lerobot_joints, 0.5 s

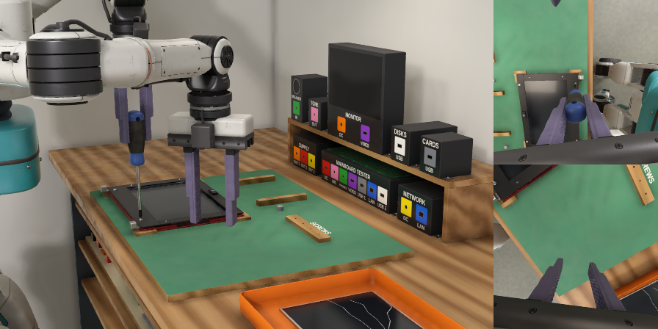R joints 101 71 -103 116 -88 86 -11, 395 -332 98, 0 0 -100, 82 -57 0, 50. L joints 123 -6 -101 95 -57 74 16, 309 -101 192, 0 0 -100, -98 -22 0, 31. Torso joints 333. Base. Camera 112 -1463 489, 28 93 -25, 96 -29 -2
{"right_j1.pos": 101.0, "right_j2.pos": 71.1, "right_j3.pos": -102.9, "right_j4.pos": 116.4, "right_j5.pos": -88.1, "right_j6.pos": 86.2, "right_j7.pos": -10.6, "right_grip.pos": 39, "left_j1.pos": 123.1, "left_j2.pos": -5.8, "left_j3.pos": -101.5, "left_j4.pos": 95.4, "left_j5.pos": -57.2, "left_j6.pos": 74.5, "left_j7.pos": 15.7, "left_grip.pos": 24, "t1.pos": 333.1, "forward.pos": 0.0, "left.pos": 0.0, "turn_left.pos": 0.0}

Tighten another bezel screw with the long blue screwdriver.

{"right_j1.pos": 101.1, "right_j2.pos": 71.1, "right_j3.pos": -102.9, "right_j4.pos": 116.3, "right_j5.pos": -88.0, "right_j6.pos": 86.3, "right_j7.pos": -10.6, "right_grip.pos": 39, "left_j1.pos": 126.8, "left_j2.pos": -7.1, "left_j3.pos": -105.6, "left_j4.pos": 95.9, "left_j5.pos": -53.1, "left_j6.pos": 69.8, "left_j7.pos": 39.2, "left_grip.pos": 0, "t1.pos": 332.2, "forward.pos": 0.1, "left.pos": 0.0, "turn_left.pos": 0.0}
